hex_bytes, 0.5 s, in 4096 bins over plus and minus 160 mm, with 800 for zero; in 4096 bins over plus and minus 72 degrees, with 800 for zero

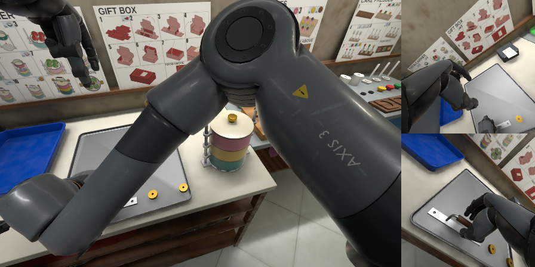R -285 445 207, 0 100 0, -30 0 95, 32, tips 17 23 123, 26 71 125, 6 71 124, -13 40 66. L -212 134 312, 0 100 0, 35 0 -94, 31, tips 17 -14 123, 26 -78 125, 6 -44 75, -13 -40 66. Base. Head -7 43. Camera 511, 0 69 73, 100 0 0

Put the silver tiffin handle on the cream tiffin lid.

800800800800800800E9C80089C8007F3753801800763800800800800800800800800800800ADB800800800800800800800800800800800800800800800800800
